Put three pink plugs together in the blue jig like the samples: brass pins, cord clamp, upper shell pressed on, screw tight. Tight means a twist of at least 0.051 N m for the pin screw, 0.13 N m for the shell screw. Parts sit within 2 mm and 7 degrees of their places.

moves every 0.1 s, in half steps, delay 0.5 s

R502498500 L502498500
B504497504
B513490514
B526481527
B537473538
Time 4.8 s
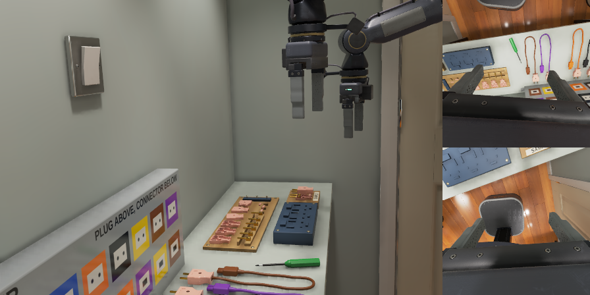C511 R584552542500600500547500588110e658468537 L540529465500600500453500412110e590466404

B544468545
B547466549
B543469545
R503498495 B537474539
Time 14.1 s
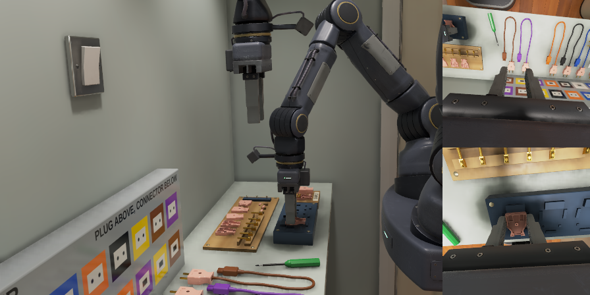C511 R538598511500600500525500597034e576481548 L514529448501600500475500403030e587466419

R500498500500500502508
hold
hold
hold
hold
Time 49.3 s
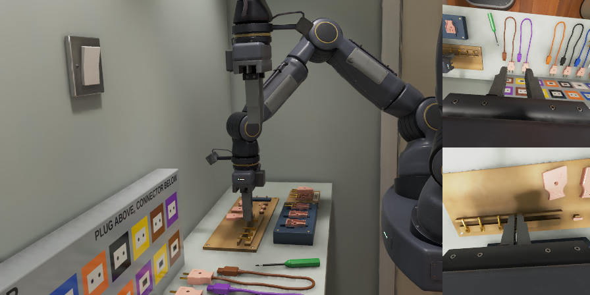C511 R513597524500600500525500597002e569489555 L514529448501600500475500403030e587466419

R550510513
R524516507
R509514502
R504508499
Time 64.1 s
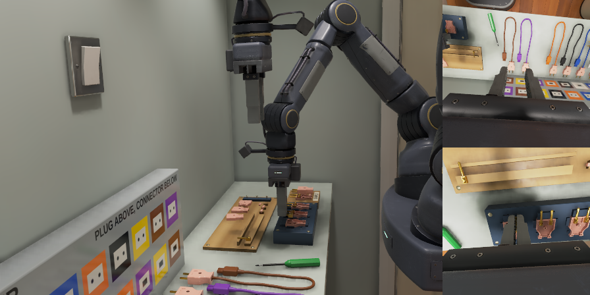C511 R533595515500600500525500597002e576482551 L514529448501600500475500403030e587466419

R502502502
R502506502498498500500
R502508502
hold
R500502500
hold
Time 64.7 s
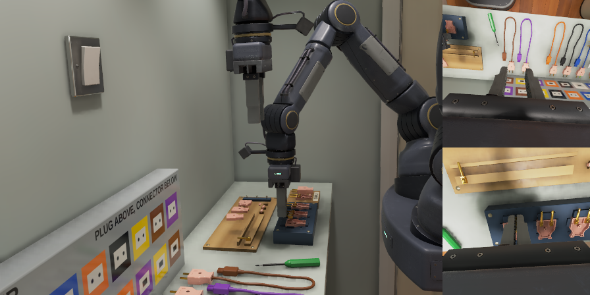C511 R533595515500600500525500597002e576482551 L514529448501600500475500403030e587466419

R500504502
R500506502
hold
hold
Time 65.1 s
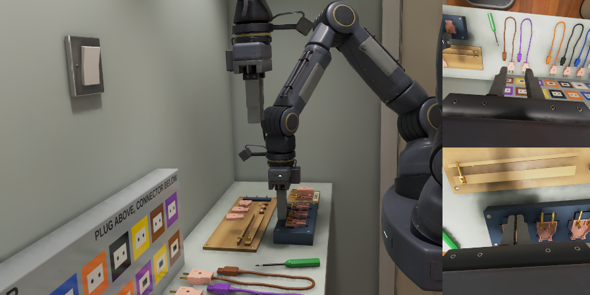C511 R533597515500600499524501597002e575482551 L514529448501600500475500403030e587466419

hold
R502498500500500500510
R502498500500500500507
hold
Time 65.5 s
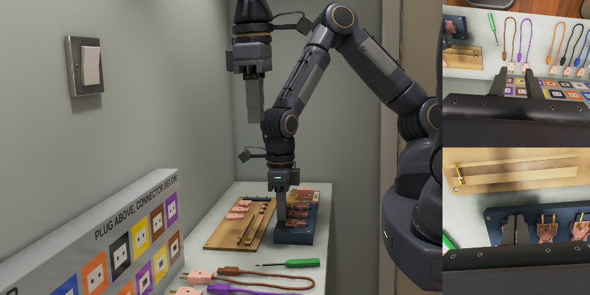C511 R533598515500600499524501597002e574483551 L514529448501600500475500403030e587466419

hold
hold
hold
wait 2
R502484500
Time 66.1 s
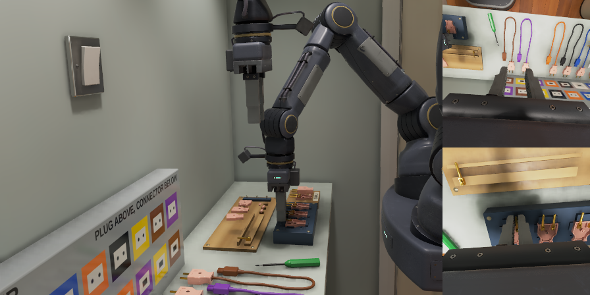C511 R533598515500600499524501597009e574483551 L514529448501600500475500403030e587466419

R498472498
R484472491
R467482481500502500503
R448492469
R432496460
R424498455500502500500
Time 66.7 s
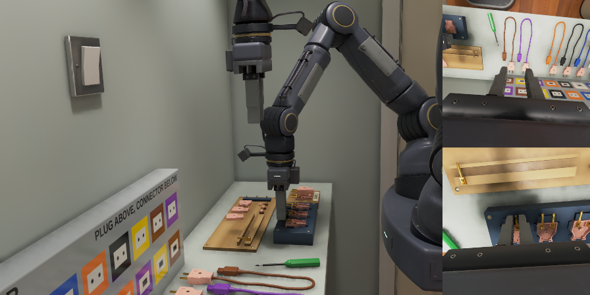C511 R532595515500600499524501597009e576482551 L514529448501600500475500403030e587466419

R427502457
R439512464
R456524475500502502500
R477530487
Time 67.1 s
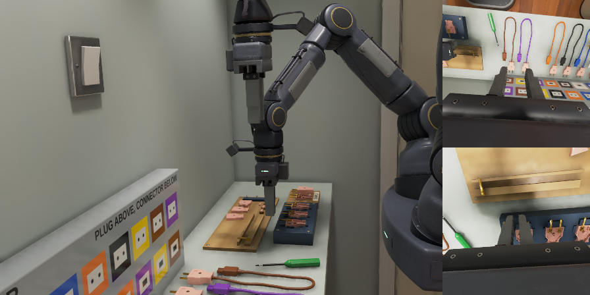C511 R521592509500600499525500597012e570486547 L514529448501600500475500403030e587466419

R493528495
R500516500
R502506502
hold
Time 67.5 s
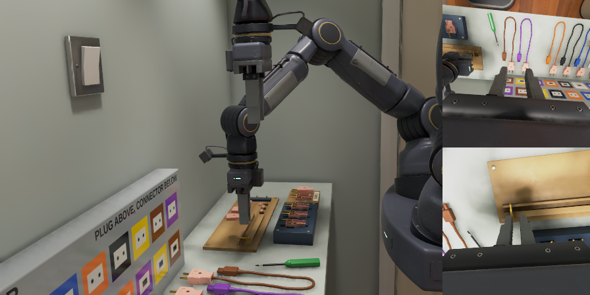C511 R508595501501600500526500596012e562495540 L514529448501600500475500403030e587466419

hold
hold
R502504502500498500500
R502510502
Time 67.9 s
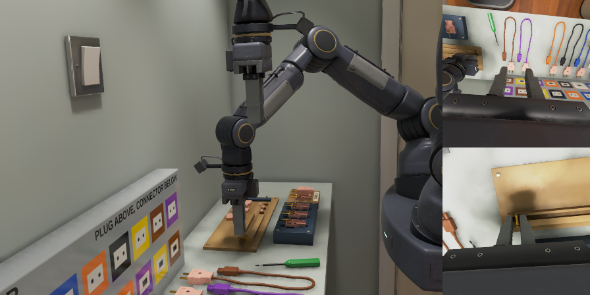C511 R507599500500600500527500596012e560498539 L514529448501600500475500403030e587466419

R502514502500498500500
R500512502
R502506502500498500500
hold
hold
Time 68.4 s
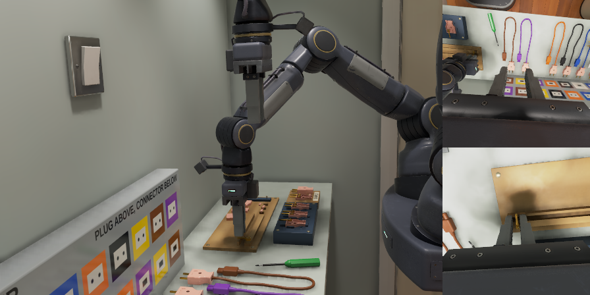C511 R507600500500600500526500597012e560498538 L514529448501600500475500403030e587466419

R502498502500500500488
hold
hold
hold
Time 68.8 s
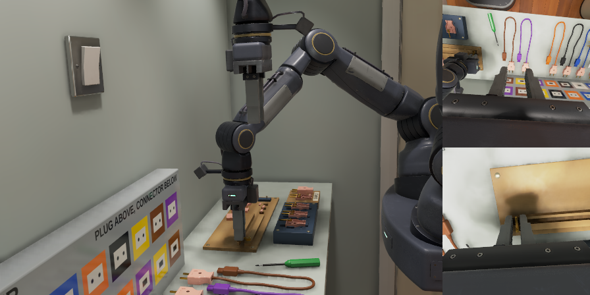C511 R507602500500600500525500597012e559499538 L514529448501600500475500403030e587466419

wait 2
R502480502
R507460503e514482515
R525448509
R546454521
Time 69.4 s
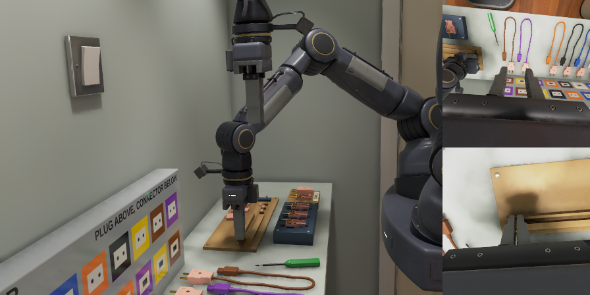C511 R507602500500600500525500597002e559499538 L514529448501600500475500403030e587466419

R572468529
R590488535
R590498537
R575500533
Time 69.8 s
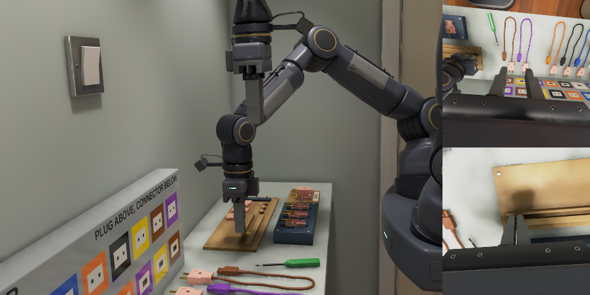C511 R509596501500600500525500597002e562495541 L514529448501600500475500403030e587466419

R550508522500500500500
R527516510
R511514504
R504508501
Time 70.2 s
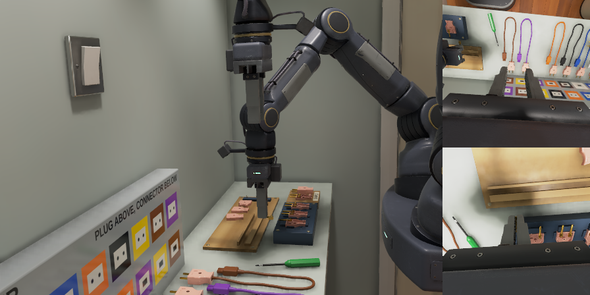C511 R525592508500600500525500597002e572484547 L514529448501600500475500403030e587466419

hold
hold
hold
hold
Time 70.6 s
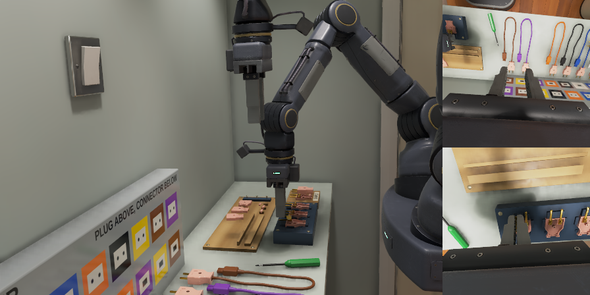C511 R532594510500600500525500597002e575482548 L514529448501600500475500403030e587466419

hold
R502504500
R502508500
R502506500
R500504500
hold
R500502502
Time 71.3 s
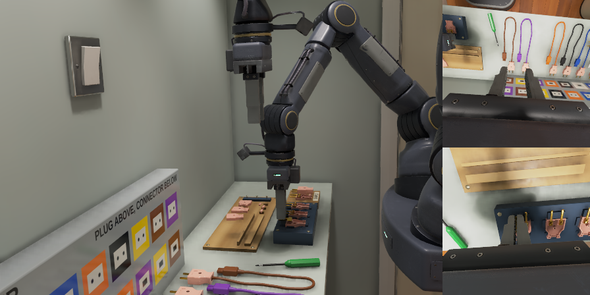C511 R532595510500600500525500597002e574482548 L514529448501600500475500403030e587466419

R500504502
R500506502
hold
hold
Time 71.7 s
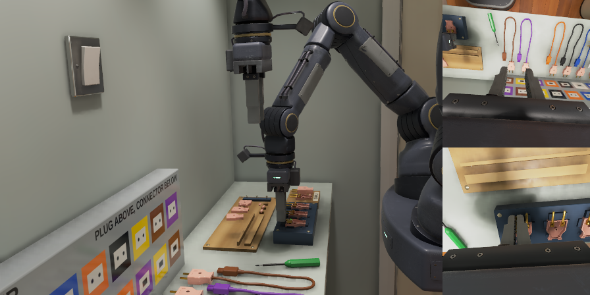C511 R532596510500600500525500597002e574483548 L514529448501600500475500403030e587466419

hold
R502498500500500500510
R502498500500500500507
hold
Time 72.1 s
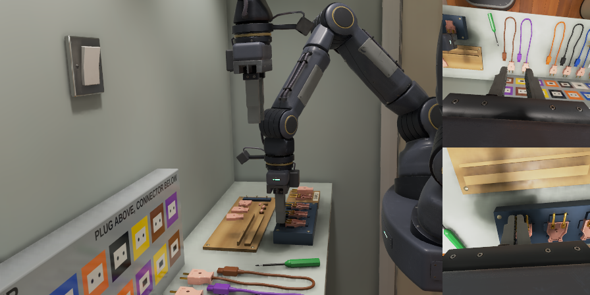C511 R531598510500600500525500597002e573484548 L514529448501600500475500403030e587466419

hold
hold
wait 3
R503484503
R502470508
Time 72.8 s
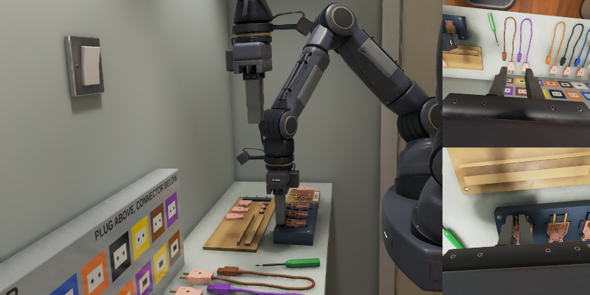C511 R531597510500600500525500597009e573484548 L514529448501600500475500403030e587466419

R497472525
R494484544500500500515
R487494569
R484498585
R482500596
R481498598
